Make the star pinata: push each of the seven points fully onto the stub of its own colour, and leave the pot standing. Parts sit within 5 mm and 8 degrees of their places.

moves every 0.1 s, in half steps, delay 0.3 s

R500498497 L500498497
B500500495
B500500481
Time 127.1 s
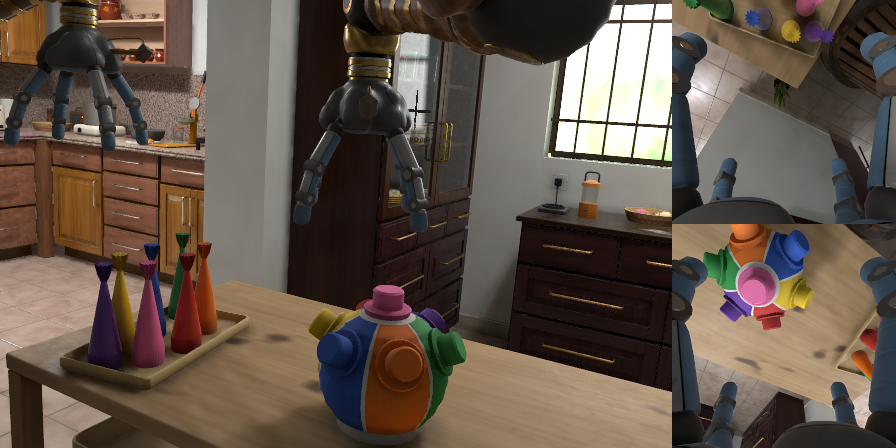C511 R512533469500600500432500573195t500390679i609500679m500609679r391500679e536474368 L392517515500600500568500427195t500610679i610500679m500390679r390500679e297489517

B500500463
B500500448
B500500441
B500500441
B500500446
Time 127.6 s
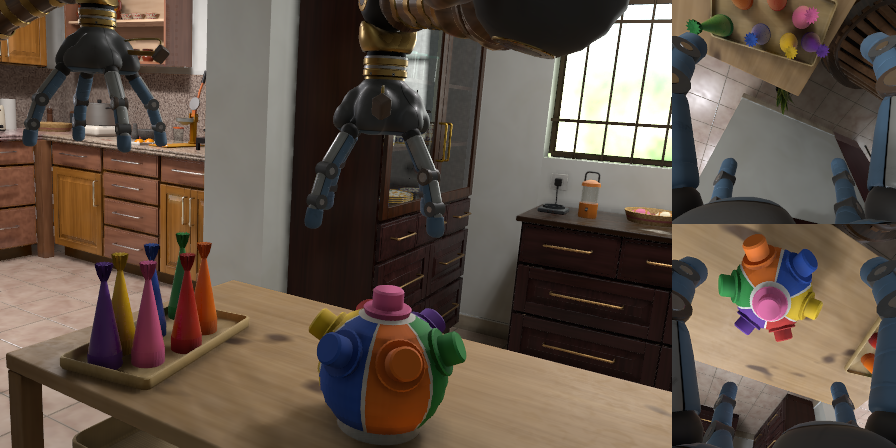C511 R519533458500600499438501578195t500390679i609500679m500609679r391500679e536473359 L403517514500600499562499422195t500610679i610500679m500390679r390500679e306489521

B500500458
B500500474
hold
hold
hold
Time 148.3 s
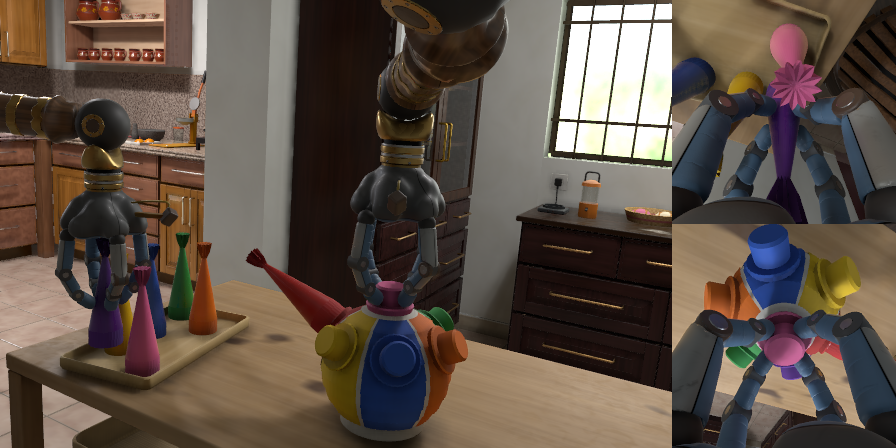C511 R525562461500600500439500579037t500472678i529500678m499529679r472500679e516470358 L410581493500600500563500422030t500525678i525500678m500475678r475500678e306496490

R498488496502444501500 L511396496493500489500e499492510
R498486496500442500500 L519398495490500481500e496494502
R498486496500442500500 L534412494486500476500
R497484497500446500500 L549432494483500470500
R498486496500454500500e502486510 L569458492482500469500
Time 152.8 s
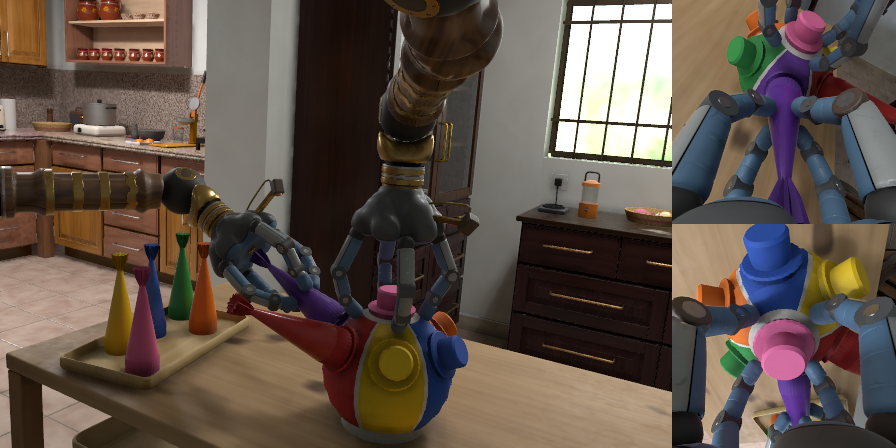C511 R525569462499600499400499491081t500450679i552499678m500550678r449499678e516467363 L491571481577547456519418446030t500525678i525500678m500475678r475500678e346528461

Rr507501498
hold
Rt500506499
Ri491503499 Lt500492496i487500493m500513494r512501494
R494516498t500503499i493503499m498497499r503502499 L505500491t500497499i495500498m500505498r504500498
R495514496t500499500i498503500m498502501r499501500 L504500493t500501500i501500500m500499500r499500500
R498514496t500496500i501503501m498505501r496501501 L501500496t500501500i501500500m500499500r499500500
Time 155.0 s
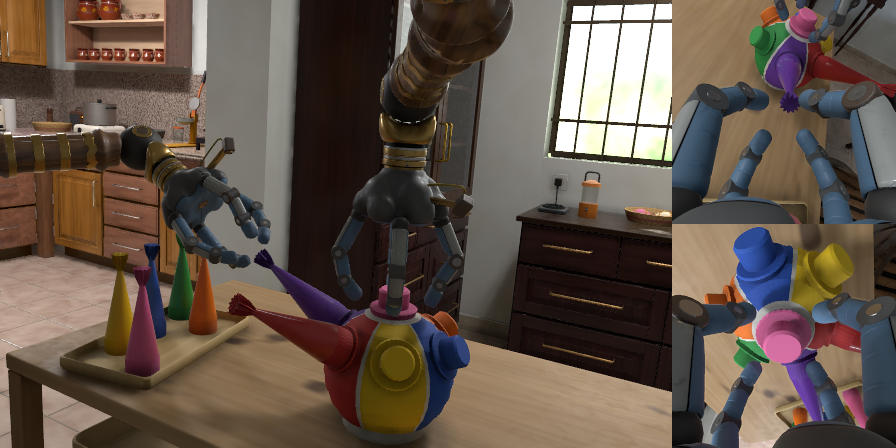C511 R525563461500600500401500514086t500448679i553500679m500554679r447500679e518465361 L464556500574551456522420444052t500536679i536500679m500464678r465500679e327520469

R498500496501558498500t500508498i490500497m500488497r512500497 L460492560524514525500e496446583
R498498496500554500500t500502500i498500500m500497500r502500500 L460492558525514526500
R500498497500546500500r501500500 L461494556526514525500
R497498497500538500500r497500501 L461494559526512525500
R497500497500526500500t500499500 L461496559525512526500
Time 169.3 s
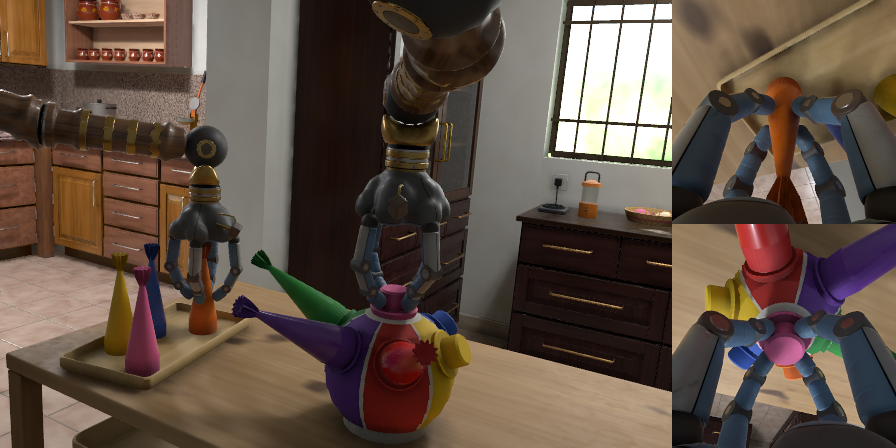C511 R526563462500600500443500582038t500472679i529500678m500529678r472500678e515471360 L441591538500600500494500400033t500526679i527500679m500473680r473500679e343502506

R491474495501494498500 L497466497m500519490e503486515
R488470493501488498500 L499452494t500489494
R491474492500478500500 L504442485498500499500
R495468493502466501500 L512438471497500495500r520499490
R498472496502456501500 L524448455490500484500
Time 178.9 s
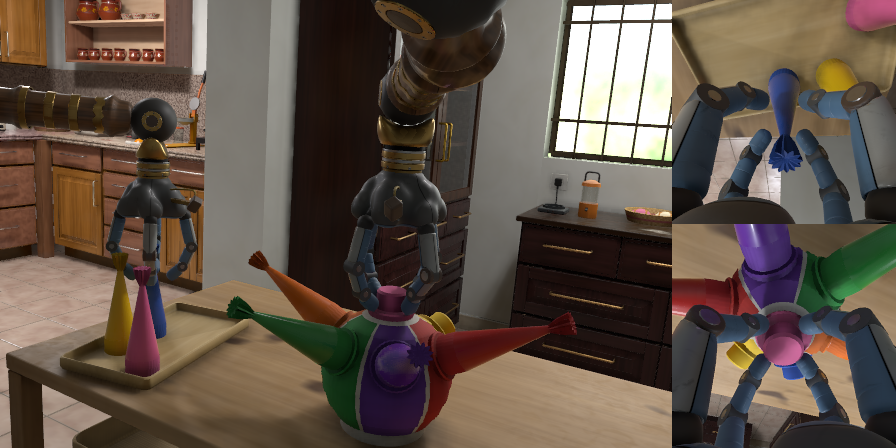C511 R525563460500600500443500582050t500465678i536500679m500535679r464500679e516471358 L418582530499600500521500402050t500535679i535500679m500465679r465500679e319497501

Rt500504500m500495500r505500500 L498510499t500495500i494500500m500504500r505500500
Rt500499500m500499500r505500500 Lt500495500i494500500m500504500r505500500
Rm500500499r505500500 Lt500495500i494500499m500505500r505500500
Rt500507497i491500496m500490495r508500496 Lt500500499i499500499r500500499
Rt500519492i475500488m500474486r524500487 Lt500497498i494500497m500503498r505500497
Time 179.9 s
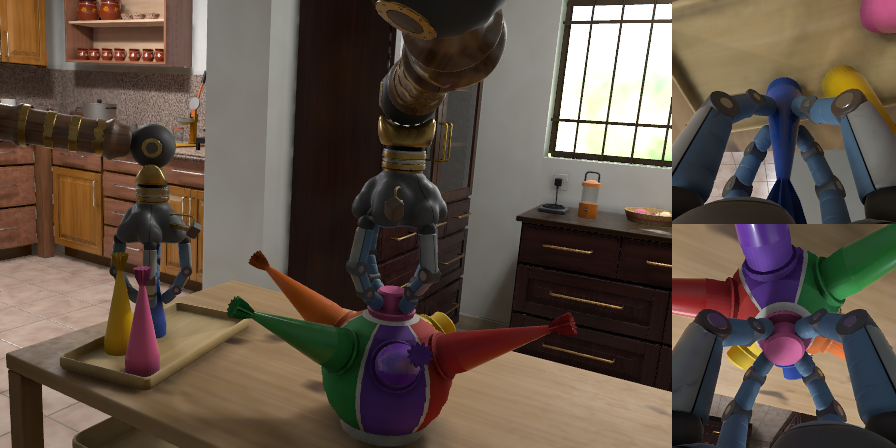C511 R525564460500600500443500582037t500471678i530500677m500528678r472500678e516471358 L418592530500600500521500402032t500525679i525500679m500473678r474500679e321500498

R493470502500486500500i464500477m500459473r538500474 L501430493498500499500e495480519
R493472502500476500500 L518420481495500491500e498488512
R497480500501466498500 L537422468490500484500e502500501
R500472497501456498500 L547440459485500477500e505512488
R501474496500450500500 L554460454483500470500e503522474
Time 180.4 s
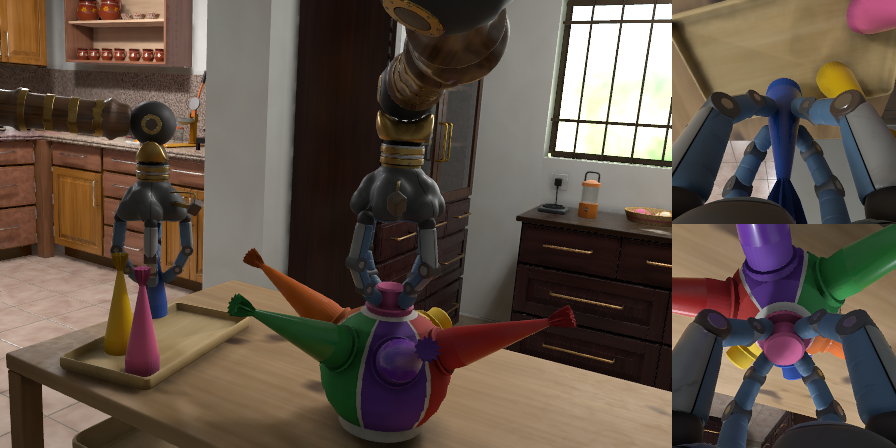C511 R524562460500600500439500579037t500471678i530500677m500528678r473500678e516470357 L419581529500600500521500402030t500524678i524500679m500474678r475499678e319497500

R500480497500446500500 L555476452483500467500e503530466
R497488497500442500500 L555482452483500467500
R497484497500442500500e504484511 L556486455481500466500
R498484496500446500500e504484511 L556488455481500466500
R498486496500454500500e504484511 L555492452483500467500
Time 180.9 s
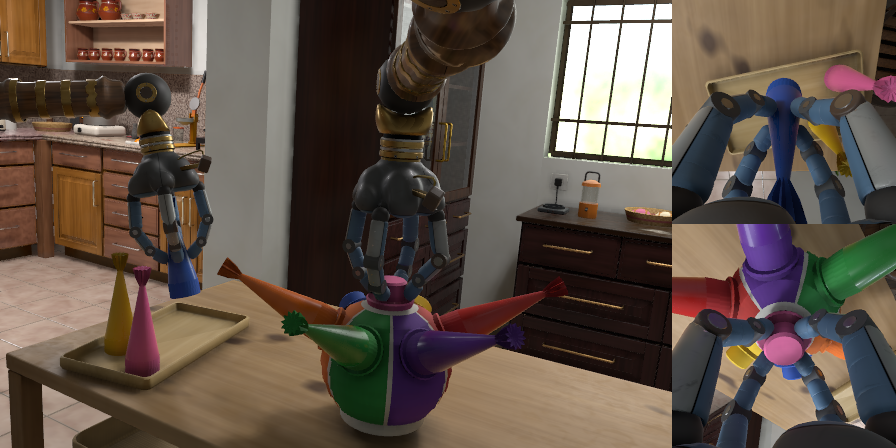C511 R524560460500600500409500541037t500471678i530500677m500528678r473500678e518466358 L435567517526596486519481404030t500524678i524500679m500474678r475499678e317501494

R498486496500462500500e503488513 L555494452483500467500
R498490496500474500500e500494513 L555496452483500467500
R497496497500484500500e497498513 L555500452483500467500
R497502497 L557502454481500466500
R497514497501498498500t500522488i472500484m500468481r530500482 L558502452481500466500
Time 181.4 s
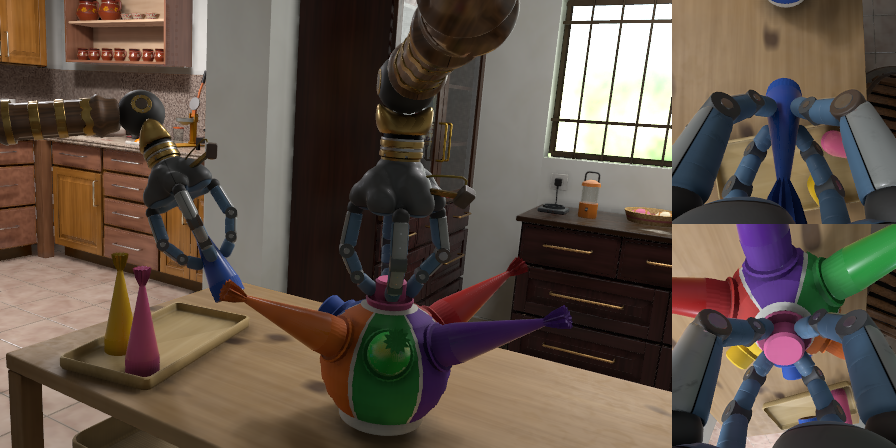C511 R524560461500600500400500497037t500471678i530500677m500528678r473500678e519464359 L452564505553579471509460409030t500524678i524500679m500474678r475499678e319510482

R497508497t500508497i490500496m500488495r511500495e497500510 L561504449483500470500
R498496496t500499500i501500500m501500500r499500500 L561508449485500474500
Rt500499500i501500500m500501500 L557508454490500481500
Rt500498499i502500499m500502499r499500499 L549508460496500489500e538520485
Rt500498499i502500500r499500499 L536506473498500496500e528512495
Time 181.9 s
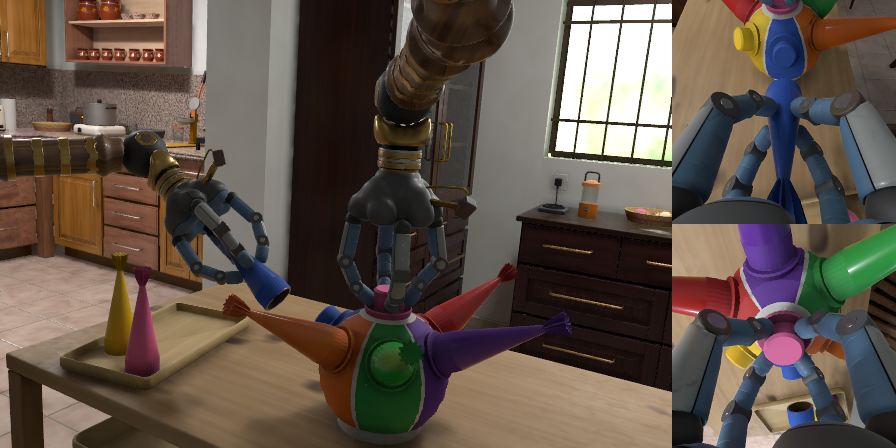C511 R524563461500600500400500492039t500470679i530500677m499528679r471500679e518465360 L470564492573554459495445417030t500524678i524500679m500474678r475499678e327520469

Rt500494499i506500500m501506499r494500499 L520504483e520508498
Rt500489501i513500502m501515500r487500500 L508500491
Rt500484501i518500502m501520500r480500499
Rt500486501i517500502r483500501
Ri510500500r490500500
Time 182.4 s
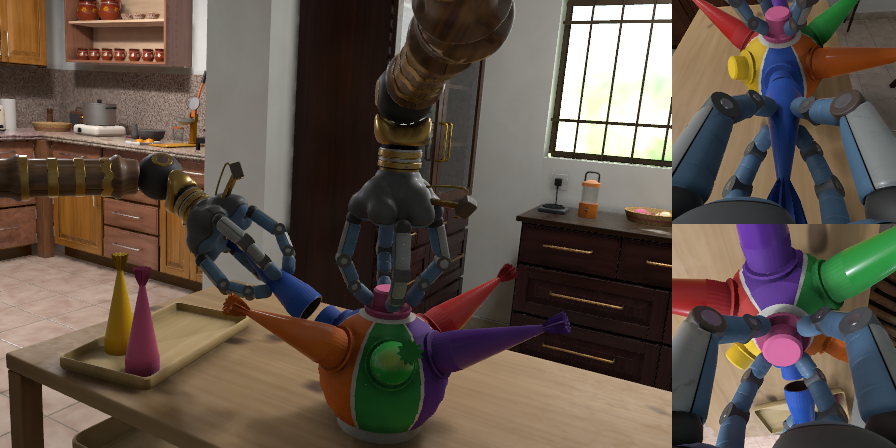C511 R524563461500600500400500492046t500466678i533500677m499532678r467500679e518464360 L480566485577547457490442419030t500524678i524500679m500474678r475499678e335524464

Rt500496500i504500500r497500501 Li480501490r518502491
hold
L498496499
hold
hold
hold
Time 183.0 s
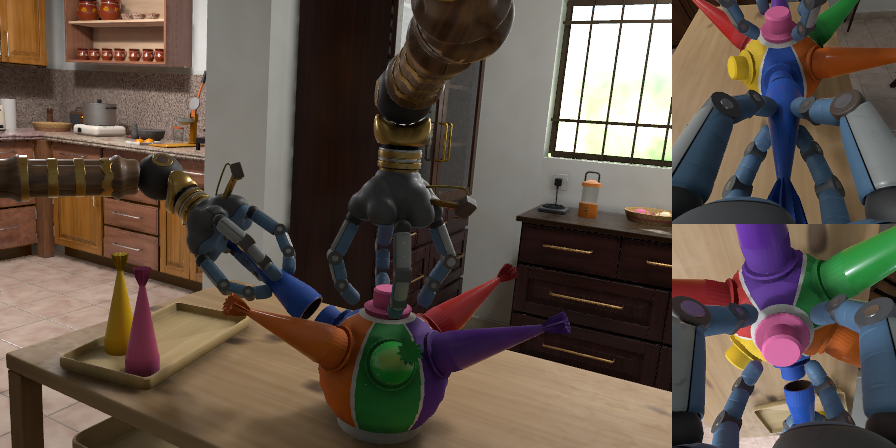C511 R524563461500600500400500492083t500449679i552500679m500551678r448500679e518464360 L480566485577547457491442419030t500524678i524500679m500474678r475500678e335524464

R498512499t500501500i499500500r502500499 L503498497
R500522500t500506499i492500499m500493499r509500498 L508500496
R500516500t500502500i498500500m500499501r502500500 L510502498
Rt500504499i494500499m500494499r506500499 L510502498
R500500497t500498501i502500501m500502501r497500501 L509502495
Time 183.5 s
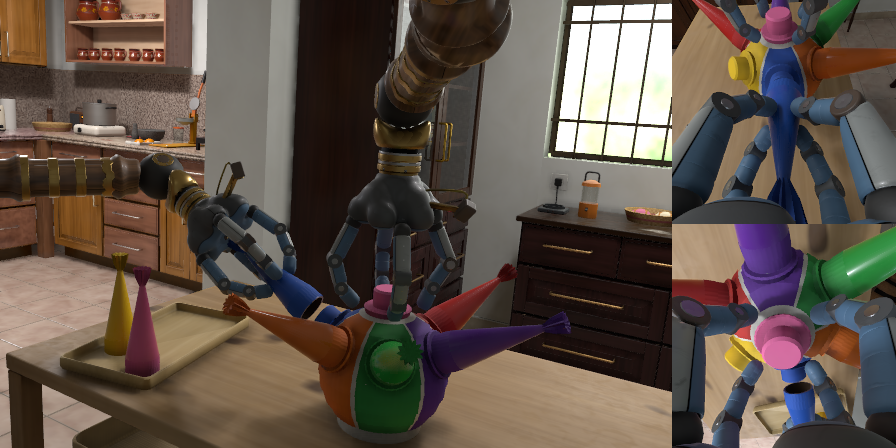C511 R524565461500600500400500492083t500449679i551500679m500552678r449500679e518465360 L481566485577547457490442419030t500524678i524500679m500474678r475500678e335524464

R498504496t500498500 L511504491
R498508496m500502501 L511504491
R500508497t500499500 L511504491
R498510499i501500500 L515508489
R497514497 L516510487
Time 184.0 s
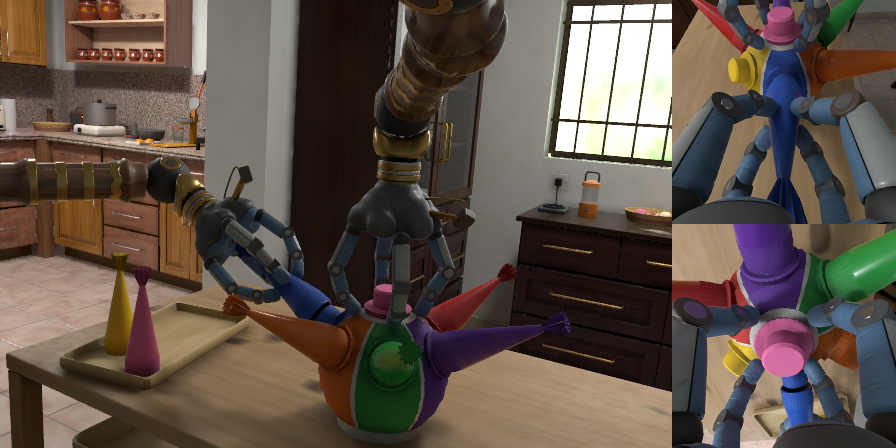C511 R524568461500600500400500492079t500451679i549500679m500549679r451500679e517466361 L484568484577547457490442419030t500524678i524500679m500474678r475500678e338526463

R497518497 L519510487
R497520497 L521512484
R494520498i499502501 L521512484500502500500
R491518498t500501500i498503501m499500500r502501500 L518508484
R489518501 L514504486
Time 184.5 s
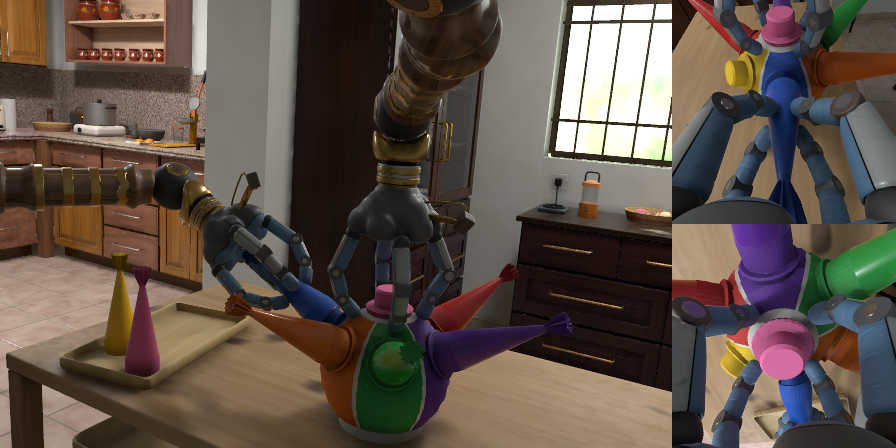C511 R524569461500600500400500492080t500450679i551498678m500550679r449499679e516467362 L488570482577547457490442419030t500524678i524500679m500474678r474500678e342527462

R489518501 L510500488
Ri497504501r502502500
Rt500504499i495503499m500496499r504501499 L507500488
Rt500506498i491503498m500492498r508501498
hold
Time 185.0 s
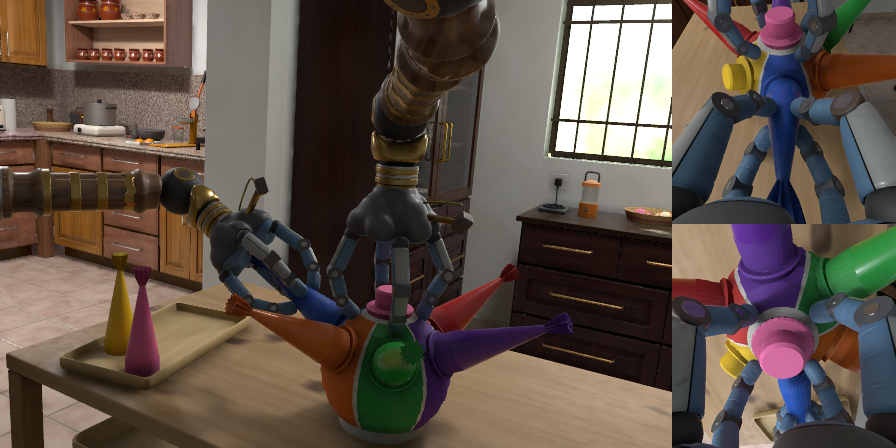C511 R524569462501600499400501492081t500449679i552498679m500550679r449499679e516467363 L491571481577547457490442419030t500524678i524500679m500474678r474500678e346528461

Lt500491495i485501492m500514493r514501493
R494516498t500504499i493503499m500495499r505501499 L505500491t500497499i495500498m500505498r505500498
R497516497t500499500i498503500m499500500r500501500 L504500493t500501500i501500500m500499500r499500500
R498514496t500497500i500503500m500504500r497501500 L502498494t500501500i501500500m500499500r499500500e502498504
R501512496i501503501r496501501 L500498497t500502500i502500500m500498500r498500500
R501504496t500497501m500504500 Lt500502500i502500500m500498500r498500500
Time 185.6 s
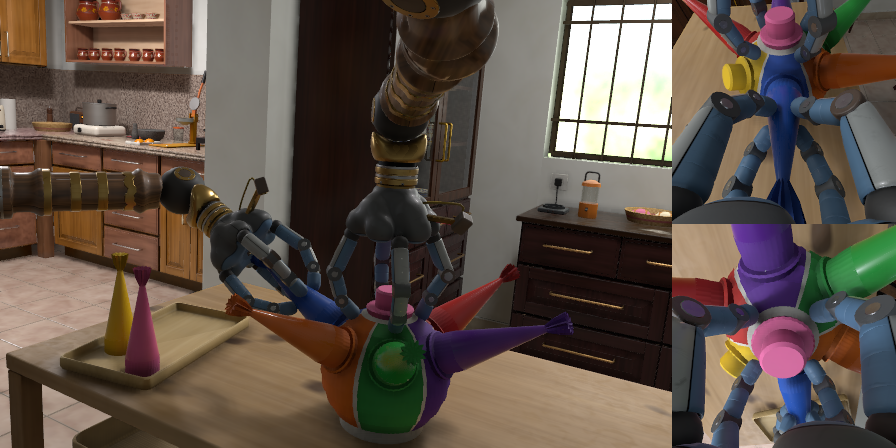C511 R524569462501600499400501492080t500449678i553497678m500550679r450499678e516467363 L491571481577547457490442419032t500524678i525499679m500473678r474499678e346528461

R498494496t500498501m500503501r497500501 L497498497t500506500i507500500m500494500r494500500
R498480496t500498501i500501501 L490492499t500511500i511501499m500491500r491501500
R498466496t500499500m500501500r499500500e510482498 L482486506t500508500i509501499m500494500r493501500
R498466496t500501500m500499500r501500500 L471482513i505501500
R498476496i499499500 L459476518r499500500
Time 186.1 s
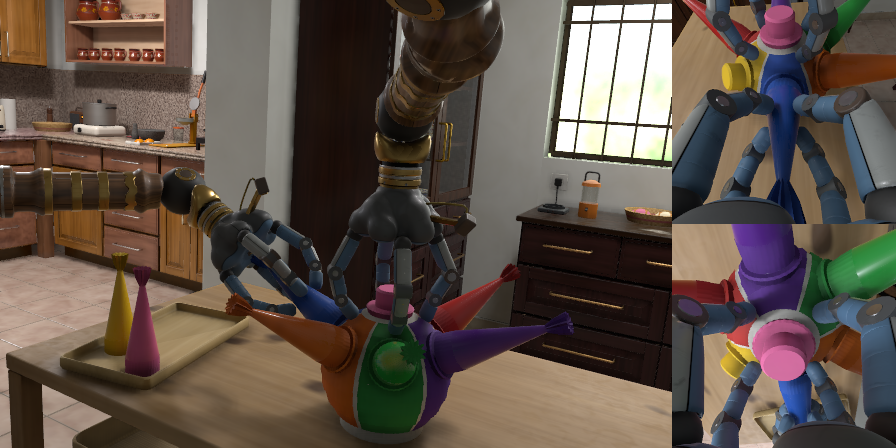C511 R524569462500600500400500492089t500446679i554500679m500554679r446500679e516467362 L491571481577547456490442419041t500529679i529499679m500469678r469499679e345528462

R500488497500506500500m500499500 L442466529
R498496499500514500500 L428454539e448480519
R497498497500524500500 L420448543500500503500m500500501e441474524
R498498496500534500500t500504500i496500500m500497500r503500500 L420444537503500505500e444472523
R500498497500544500500t500506500i494500500m500494500r506500500 L422442528507502514500e446466530
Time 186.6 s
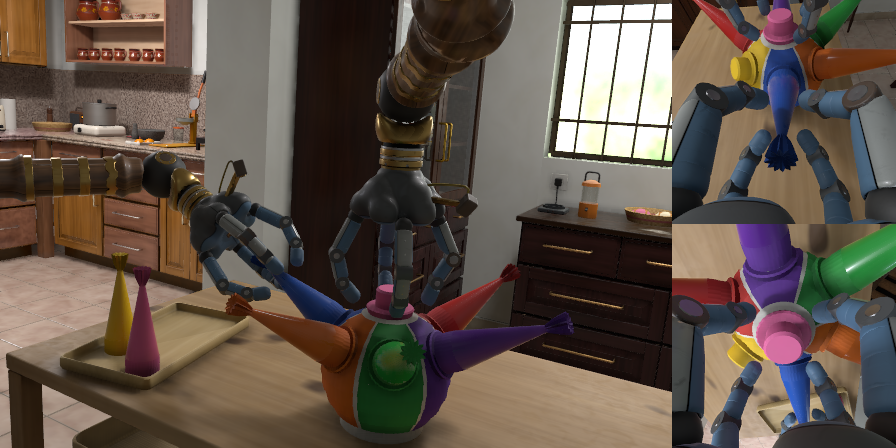C511 R525563461500600500400500496088t500446679i554500679m500554679r446500679e518464360 L479564487577547457490442419052t500536679i536500679m500464678r464500679e337525464

R500500497500550500500t500506500i494500500 L427442522512502523500e450460541
R500500497500554500500t500506500i494500500m500495500r506500500 L432448519515500528500e458456551
R500500497500558500500t500505500i495500500m500494500r506500500 L436454517518500531500
R498500496500558500500t500504498i493500498m500494498r506500498 L435458516518502531500
R498498496500554500500t500512496i483500494m500483494r517500494e495510503 L433462515518502531500
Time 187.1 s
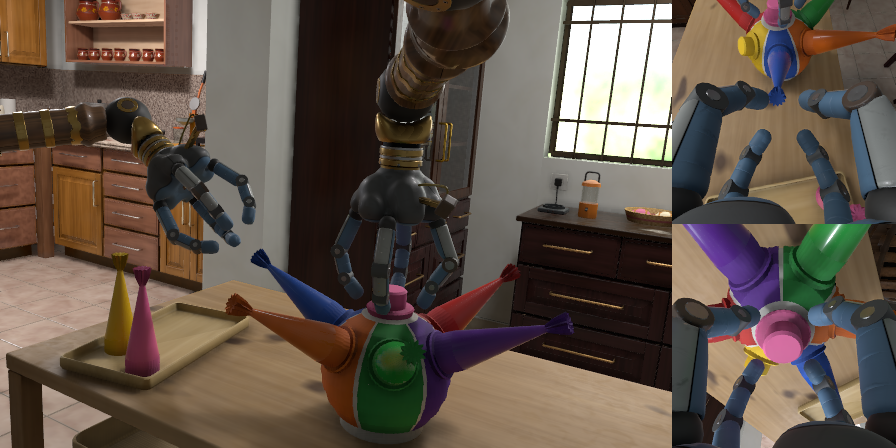C511 R524563461500600500406500534077t500452679i548500679m500549679r451500679e517466360 L457549496570560461498447415052t500536679i536500679m500464679r464500679e319516471

R500498497501546498500t500501500i499500500m500499500r501500500 L430470515518500531500
R500498497501538498500t500498502 L429478516517500533500
R498498496502526501500t500494502 L428490515517502533500
R500498497500516500500 L428502515517502533500
L430518515517500533500e485456540
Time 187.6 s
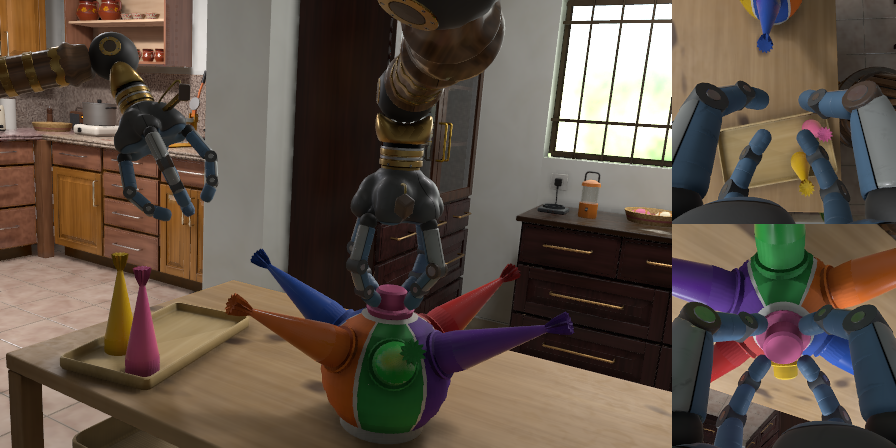C511 R524563461500600500435500576058t500461677i538500677m500538677r462500677e516469359 L438540502548584474512464407052t500536679i536500679m500464679r464500679e309503484

R498498499500502500500 L436534514518500531500
L446546512518500531500
L455552507517500530500
L468548504514502527500
L477540502512500520500
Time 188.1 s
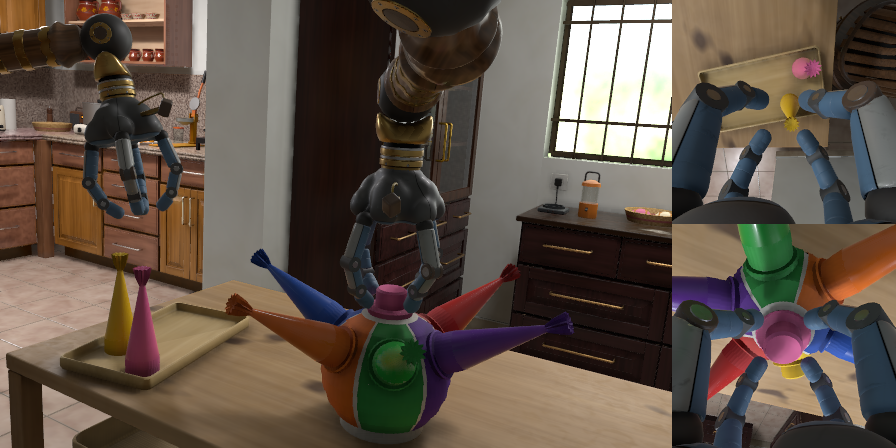C511 R524563462500600500444500583067t500457679i543500679m500544679r457500679e515471359 L418546507520597489519485403052t500536679i536500679m500464679r464500679e302491493

L487528500508500515500e519498521
R498498496 L491516498505500509500e516496518
L495506496
hold
L500498497
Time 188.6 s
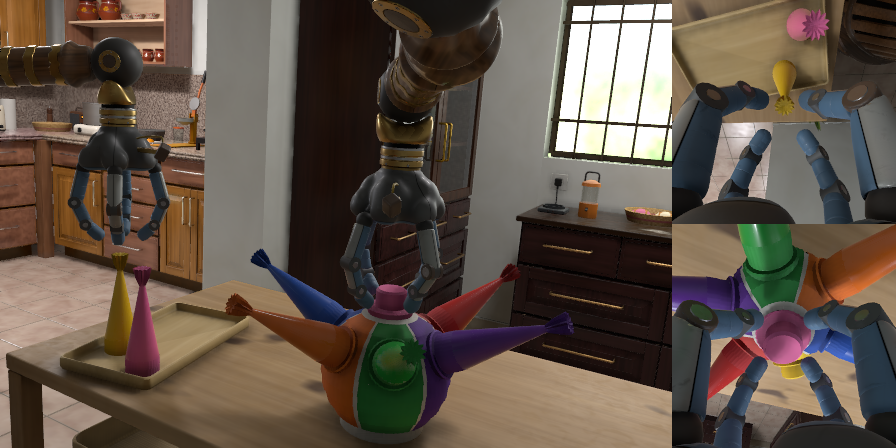C511 R525563462500600500443500582067t500456679i543500679m500544679r457500679e515471359 L411557509501600499520499402052t500536679i536500679m500464679r464500679e306489498

hold
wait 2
R500502497t500505500i495500500m500495500r505500500 L500512497
L500528497
R500502497i494500500r505500500 L498550496
Rt500505500i494500500m500495500r505500500 L500572497e509518489
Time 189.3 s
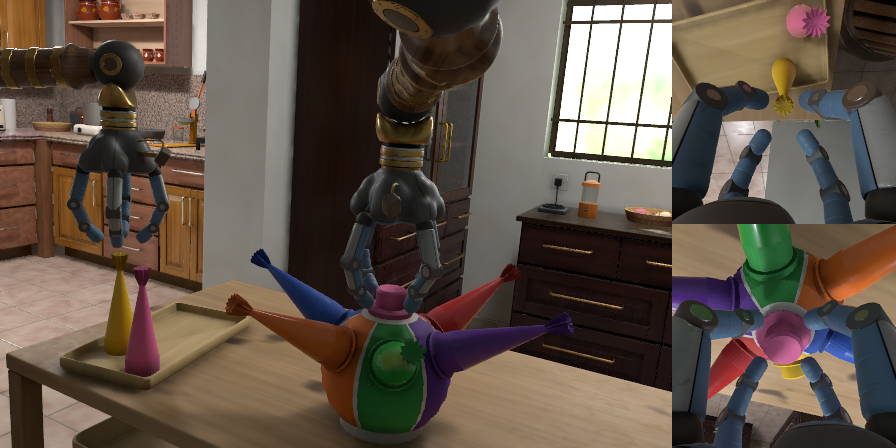C511 R524563461500600500443500582067t500456679i543500679m500544679r457500679e515471359 L410558509500600500521500402052t500536679i536500679m500464679r464500679e306489499

R500498497i495500500m500495500r505500500 L498588499e512520489
Rt500504500i494500500r505500500 L498594499t500498500i497500500m500504500r502500500e512522486
Rt500505500i494500500m500495500r505500500 L500584497t500496500i495500500m500506500r504500500e514522486
Ri499500499m500495500r505500500 L500566497t500496500i495500500r504500500e513520487
Rt500505500m500495500r505500500 L497544497t500496500i495500499m500506499r504500500e509514492
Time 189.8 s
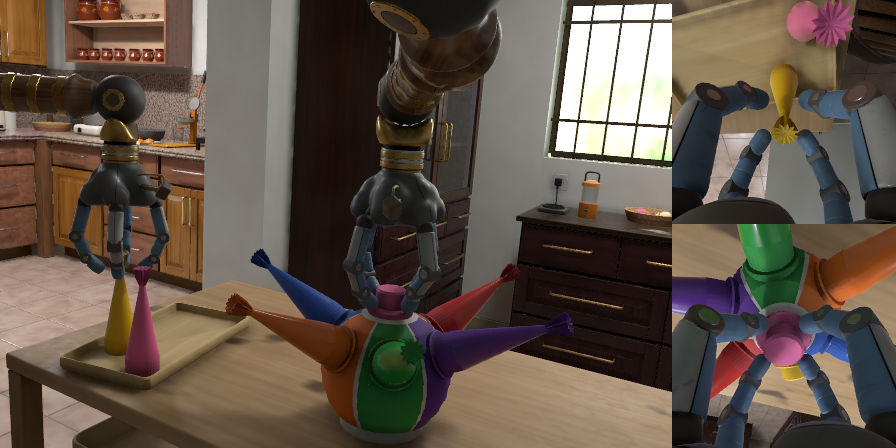C511 R525563461500600500443500582053t500464679i536500679m500537679r464500679e515471359 L411574510500600500521500402052t500536679i536500679m500464679r464500679e308493496

Rt500505500m500495500r505500500 L498526496t500496500i495500499m500506499r504500500
Rt500499500m500495500r505500500 L500510497t500496500i495500500m500506500r504500500
Rt500505497i492500497m500492496r508500496 Lt500496500m500505500r505500500
Rt500517491i476500489m500477487r523500487 Lt500496500i496500500m500505500r505500500
Rt500527484i463500478m500464476r536500476 Lt500501500i495500500m500500499r505500500
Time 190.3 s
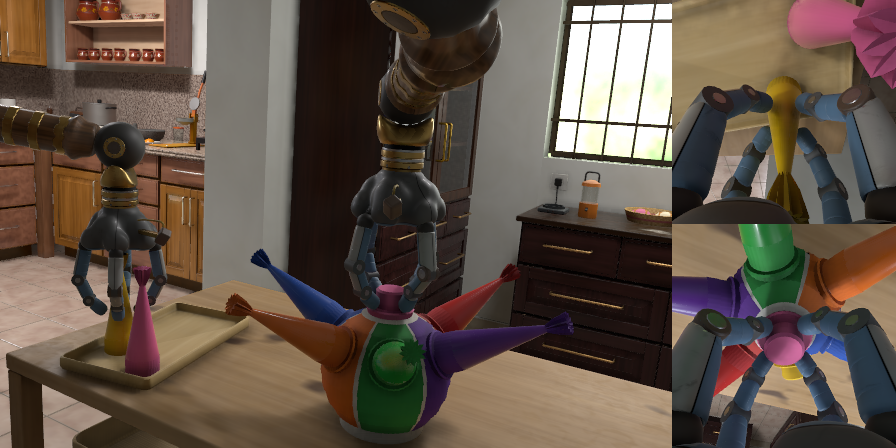C511 R525563461500600500443500582042t500469679i534500679m500531679r470500679e515471359 L410591509500600500521500402039t500530679i530500678m500472679r469500679e310497493

Rt500529483i462500476m500461474r539500473 Lt500501500i495500500r499500500
Ri463500477 Lt500496499i497500499m500505498r504500498
R497494495 L497496497t500491496i490500494m500513495r511500494
R497486495 L497484497t500489495i487500492m500516493r516500492
R497478495500498500500i464499477 L500466497r515500493
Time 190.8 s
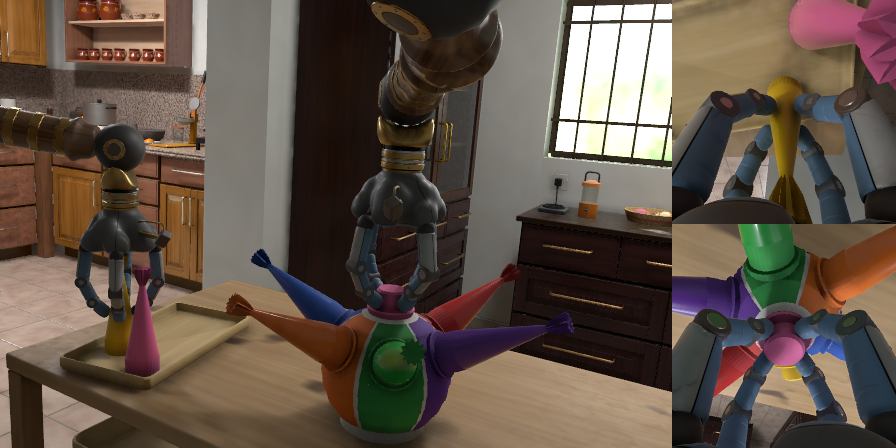C511 R525564462500600500443500582037t500471678i530500677m500528678r472500678e515471360 L411591510500600500521500402035t500529679i525500680m500474679r473500680e310498493

R495474493500494500500 L500438497e497484516
R492470494500488500500 L501414496i488500494e498478522
R495472496503476500500 L513404490498500499500t500490496m500515493e505484522
R498468496502464501500 L528408485497500495500t500489495i486500493m500517492r517500492e517494520
R500472497500456500500 L552428478490500484500t500488494i484500491m500519490r518500491e520510507
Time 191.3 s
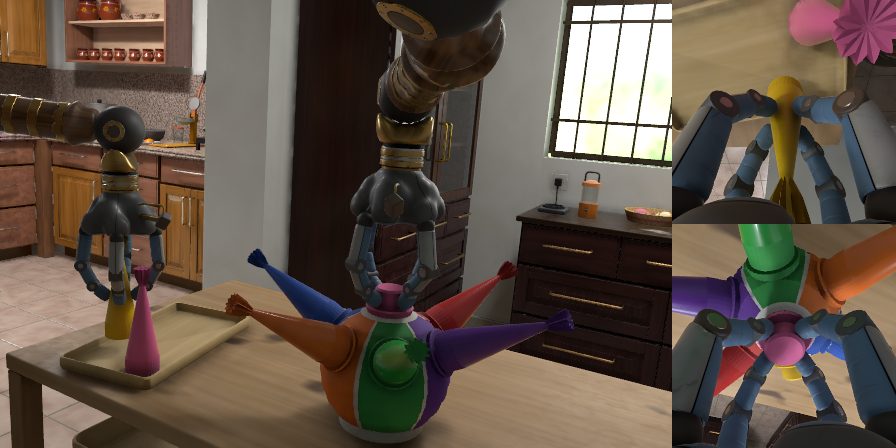C511 R525563461500600499441500581037t500471678i530500677m500528678r473500678e516471359 L411584510500600500521500402030t500526678i524500678m500476678r473500678e308495494

R500480497500448500500e505480512 L570452475485500474500t500487494i483499491m500520490r519500491e522524492
R498488499500442500500e505482512 L571468474483500470500e517530480
R500484497500440500500e505480512 L567476475483500467500e510530472
R498484496500442500500e505482509 L566480474483500465500e508532468
R495484496501446498500e505484509 L564484473481500463500e513534466
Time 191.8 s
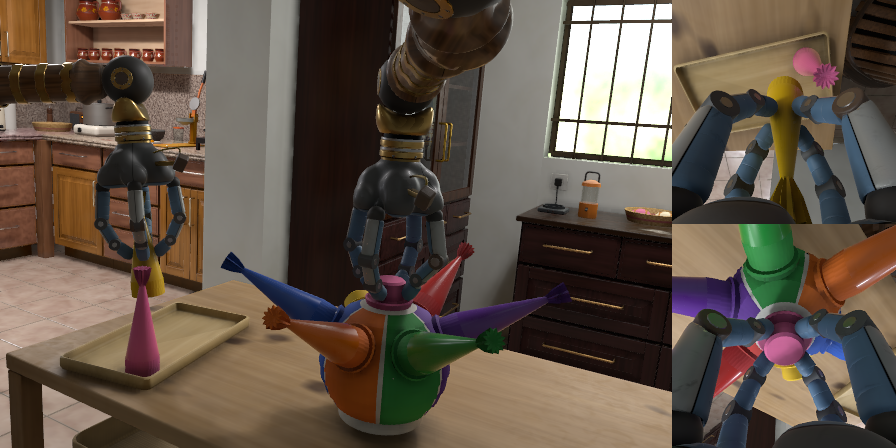C511 R524560461500600500413500550037t500471678i530500677m500528678r473500678e517467358 L424562505514599492520489403030t500526679i524501678m500477678r474500679e310495495

R498484496501452498500e502486510 L566486474480500465500e518536466
R500484497500462500500e502488510 L567490475481500466500e522536464
R498492496500474500500e499492510 L569496474483500465500e525538464
R497500495500484500500e499498507 L568500471483500465500
R495500496500492500500 L567502470481500466500
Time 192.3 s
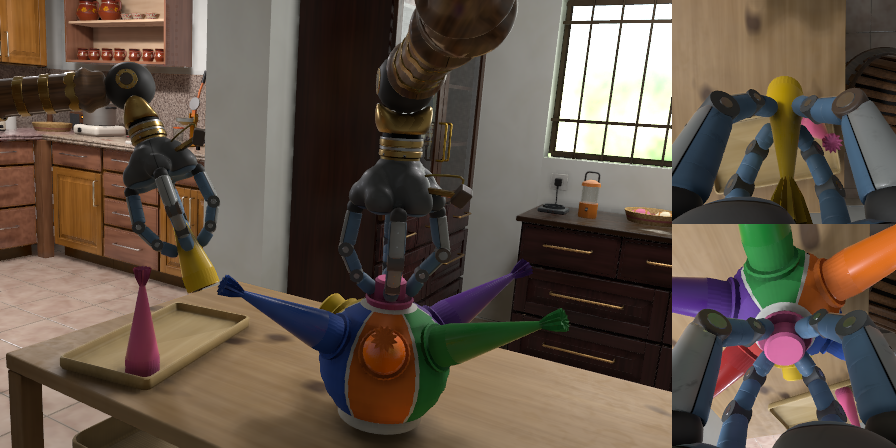C511 R524559461500600500400500501037t500471678i530500677m500528678r473500678e519464359 L444557499544587475513467407030t500526679i524500678m500477679r474500679e312503487

R497510497t500521489i471500484m500470482r530500482 L567506473481500466500
R498508496t500507497i489500496m500489495r511500495 L568514471483498465500
R498498496t500499500i501500500m500501500r499500500 L570522470483498467500t500487493i484499492m499520489r519500490
Rt500499500m500501500r499500500 L565532469486500476500
R499498494500500500500t500498499i502500499m500501499r499500499 L558538471493500484500e553530477
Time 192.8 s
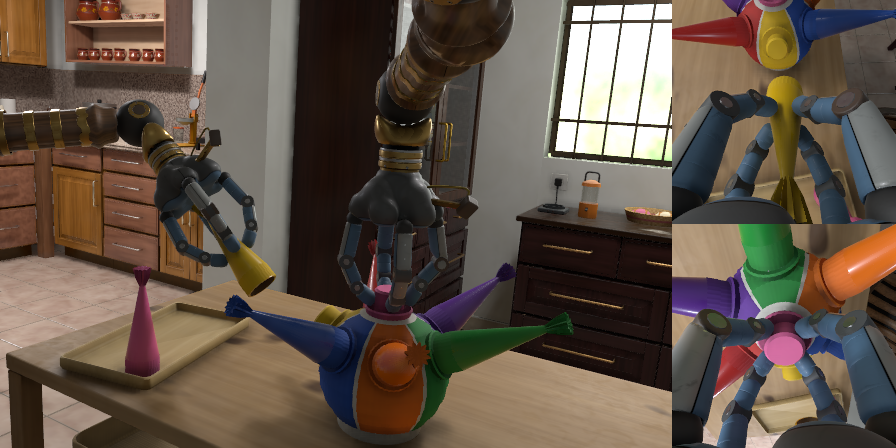C511 R524564461500600500401500490038t500471678i530500677m500528678r473500678e518465360 L464557491568563462499449414030t500526679i524500678m500477679r474500679e320514476

Rt500498499i502500499m501501499r499500499 L541530479496498492500e537518487
Rt500494500i506500500m501506499r494500499 L522520487
Rt500488501i512500502m501513500r486499500 L506510492
Rt500484501i517500502m500520500r479499500
Rt500486501i516500502r483499501
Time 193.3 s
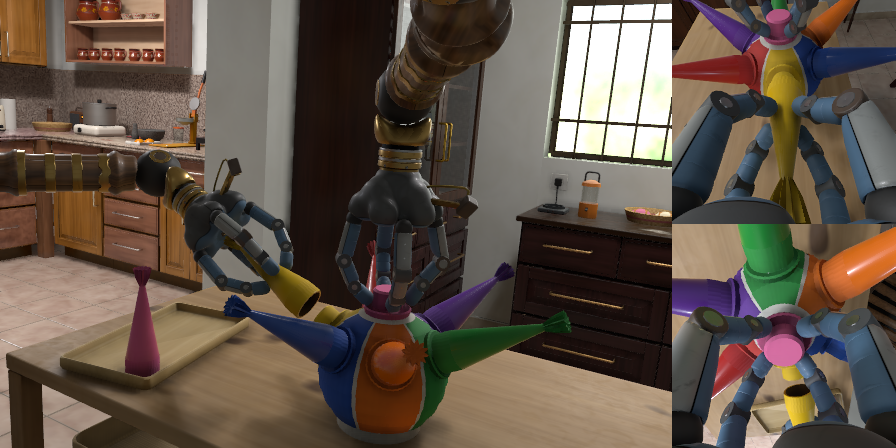C511 R524563461500600500401500490045t500468677i533500677m500532678r468501678e518465360 L480565485577547457490442419029t500526678i524500678m500477679r474500679e332522467

Rt500491500i510500500m500510500r491500500
Rt500496500m500503501
R500500497t500501500i499500500m500498501r502500500 L501498496i485499492m500521488
R498512499t500501500e496500507 L507500495
R497522500m500498500 L509504495
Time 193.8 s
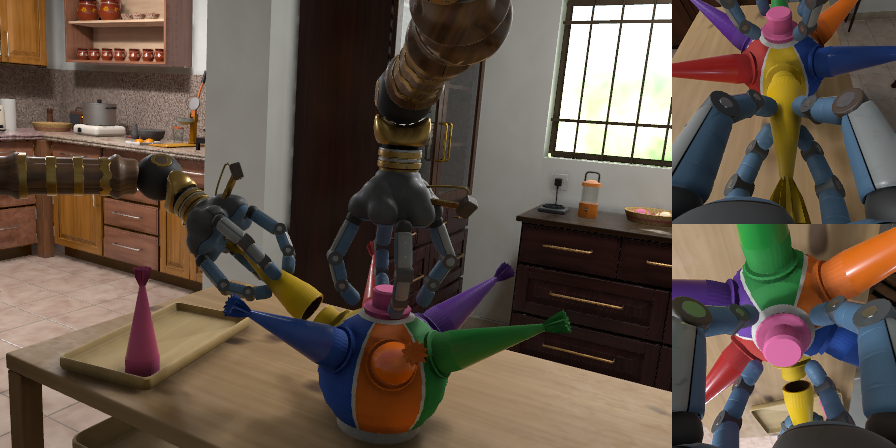C511 R524563461500600500401500490083t500449679i551500679m500552678r448500679e518465360 L480566485577547457491442419029t500526678i524500678m500477679r474500679e333523467

R497518500 L511506493
R498510496 L511506493
R498506496 L512504492
R498508496 L512504489
R498510496 L514506486
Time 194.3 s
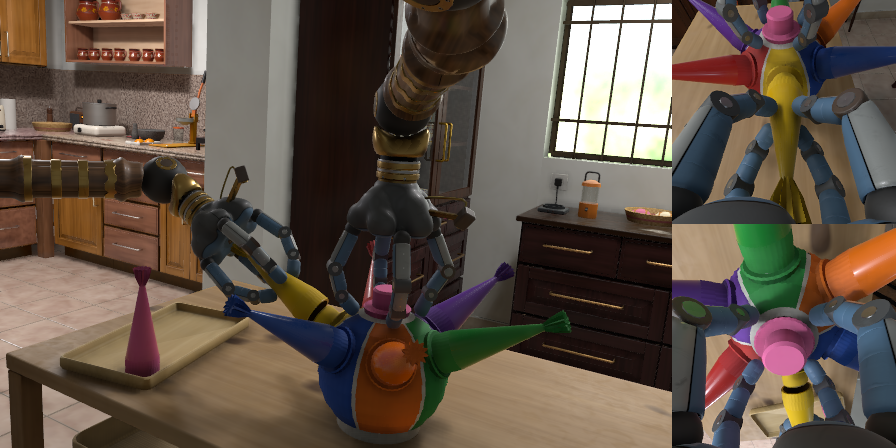C511 R524567461500600500401500490080t500450679i550500679m500550679r450500679e517466361 L483568484577547457491442419029t500526678i524500678m500477678r474500679e335524467

R497514497 L516508487
R497518497 L519510487
R497520497i499500500 L522512487
R496520499r500501501 L520510485
R493520499t500501500m500498500 L516506487
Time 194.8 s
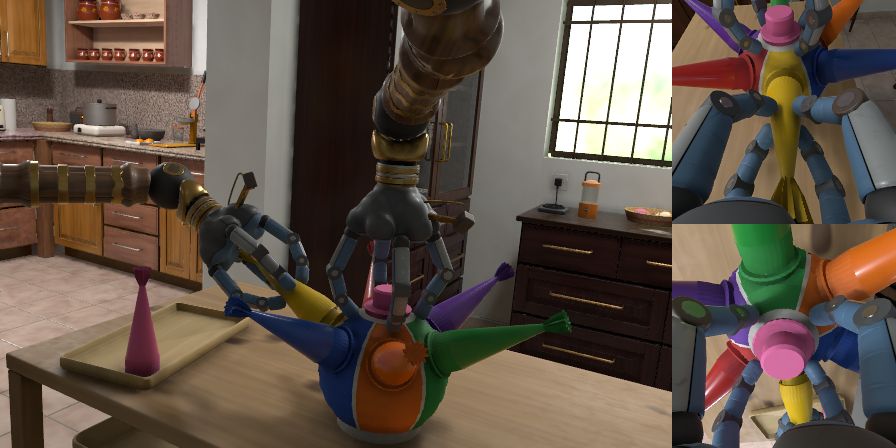C511 R523569461500600500401500490080t500450679i551500679m500550679r450499678e516467362 L487570482577547457491442419029t500526679i524501678m501477678r474500679e339525465

R491518498t500505499i492500499m499492498r506501499 L512502492
R490518499r508501498 L513500490
Lt501486493i486498493m499521488r518501491
hold
R490518499503498503500
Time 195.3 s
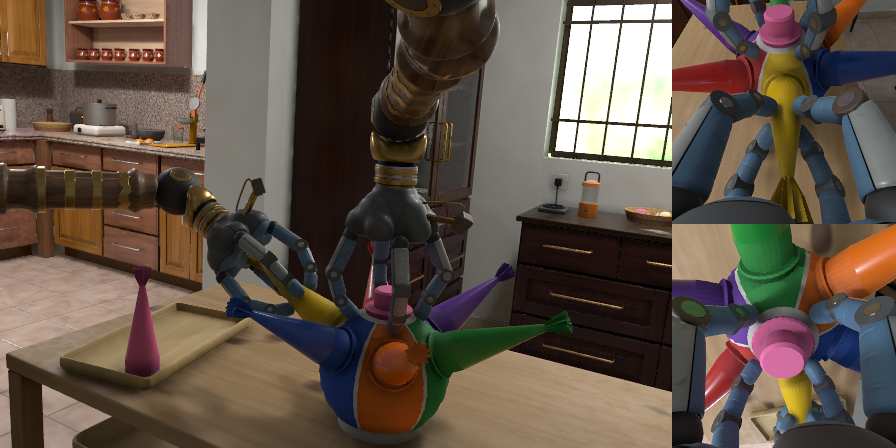C511 R523569462501600499400501490080t500449679i552498678m501549679r449498679e516467363 L490571480577547458491442419029t500526678i524501678m501477678r474500678e342526464

hold
R491518498 Lt501490495i489499495m499516491r514500493
R494518498t500504499i493503499m499497499r504502499 L508500491t500497499i496500499m500506498r505500498
R497516497t500500499i498503500m499502501r499502501 L504500493t500501500i501500500m500499500r499500500e502498504
R499516494t500498500i501503501m499505501r496501501 L501500496t500501500i501500500m500499500r499500500
R501512496t500497500m500505501 L500498497t500502500i502500500m500499500r498500500
R499506494t500497501m500506501r495501501 Lt500502500i502500500m500498500r498500500
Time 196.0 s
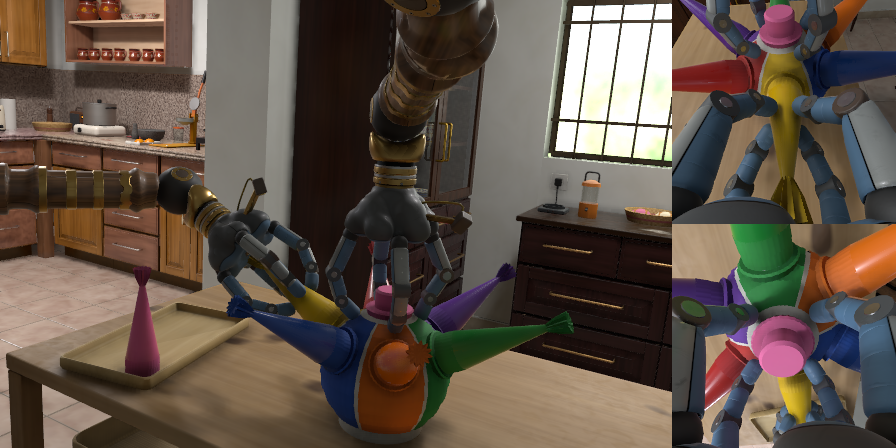C511 R523569462501600499400501490079t500449679i553497678m501548678r451498678e516467363 L490571480577548458491443419029t500526678i524501678m500477678r474500678e343527464

R498496496t500497501 L497498497t500506500i507500500m500493500r495500500
R498480496m500502500 L492492501t500509500i509500500m500488500r492500500
R498462496m500499500 L481486507t500506500m500490500r494500500
R495442493t500501500m500499500r501500500e516470490 L464478515t500502500
R487430494 L450470523m500498500
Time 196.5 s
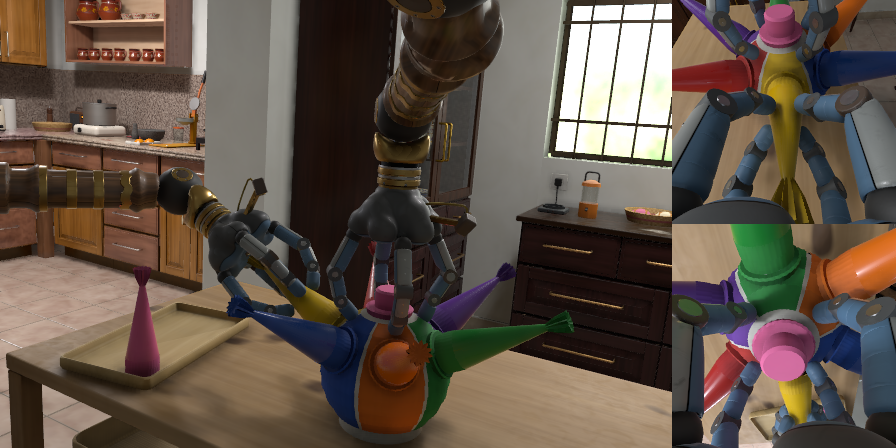C511 R524569461500600499401500490089t500446679i554501679m500554679r446500679e516467362 L490571480577547457491442419037t500530679i528501678m500473678r470500679e342526465

R458438507 L435460531i501499500
R428454518 L424452541e443474518
R407470527 L417450546e441470521
R400482529 L418452549502502501500e445470519
R397488526 L420454553505502509500e450466529
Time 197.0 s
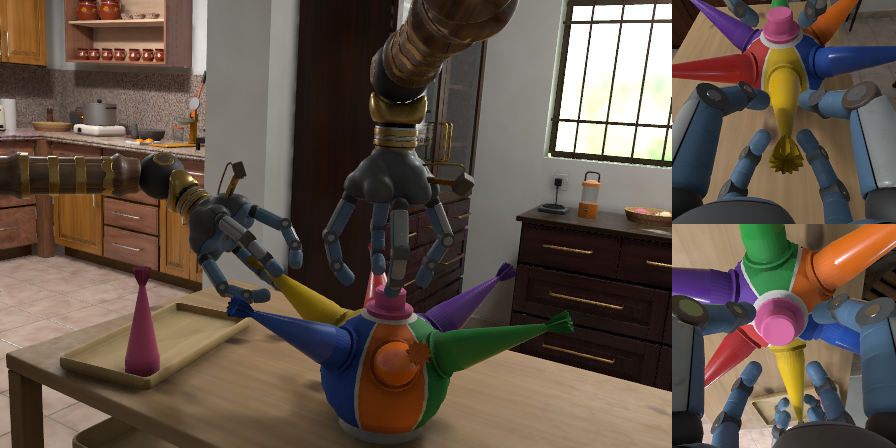C511 R522556461500600500401500490088t500446679i554501679m500554679r446500679e520461359 L481566485577547458491443419052t500536679i535501678m500464678r464500679e332523467

R397490526t500504500i496499500m500497500r503500500 L422456552510502519500e456458544
R399494528t500509500i491499500m500491500r509500500 L429460550515500526500e461452556
R399496528t500513500i487500500m500488500r512500500 L436464548517500530500e467448564
R399498528t500513500i487500500m500487500r512500500 L439464548517500533500e474444569
R396498528t500502499i496500499m500495499r505500499 L437464547517500533500e476440569
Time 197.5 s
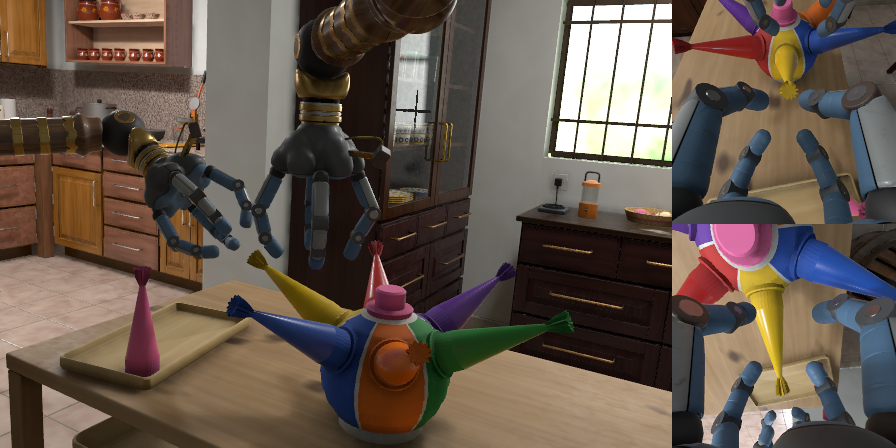C511 R493549470500600500401500490087t500447679i553500679m500554679r446500679e516460369 L456552500573555460495446416052t500536679i536500678m500464678r464500679e315512474

R396502528t500509497i487500496m500487496r513500496 L437466547518500531500e480436567
R399504528t500503500i497500500m500497500r502500500 L437466547518502531500e488440561
R399508528i496500501m500497501r503500501 L439466545517502533500e505466544
R399512525t500500501i499500500m500499500r501500500 L439466545519500534500e517490527
R401518524t500513494i481500491m500481492r519500492 L439466545519500534500e517488530
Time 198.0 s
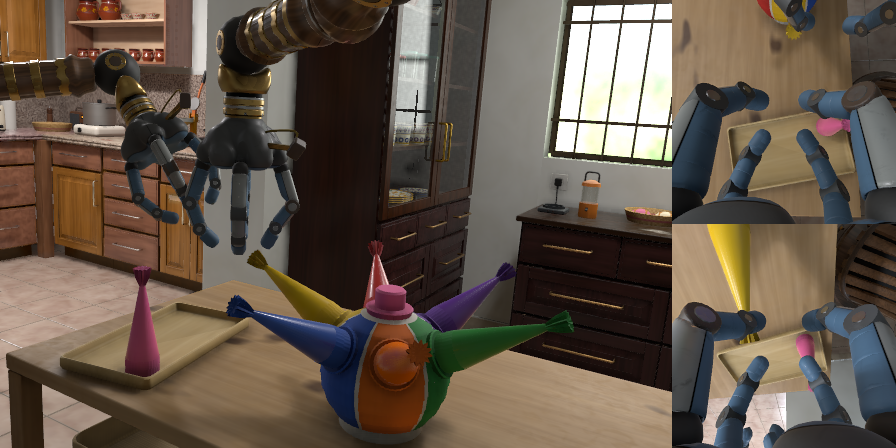C511 R467549477500600500401500490062t500460679i540500679m500541679r459500679e507463384 L440544513555578470508459409052t500536679i536500678m500464678r464500679e306496491

R407520524t500501500i501500500m500499500r501500500 L439468545519500534500
R420522521t500498501i504500502 L439468545519500534500
R436522517 L442470545517500533500e508458543
R455518510 L448474537514500527500e515484526
R475510502 L458478528512500523500e512484523
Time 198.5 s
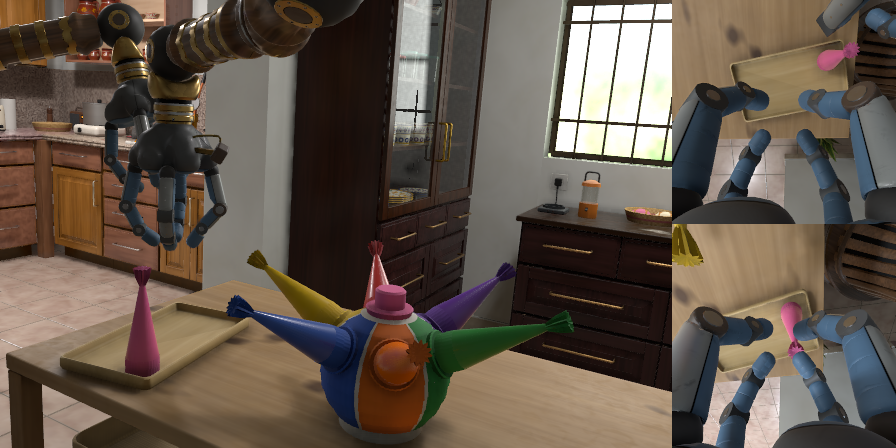C511 R437554486500600499401500490035t500471676i526500674m500526674r473500674e492466399 L420535529525596487518482403052t500536679i536500678m500464678r464500679e307488500

R490504499 L472484518510500516500
L484490510507500511500
L492496501
hold
L498498499
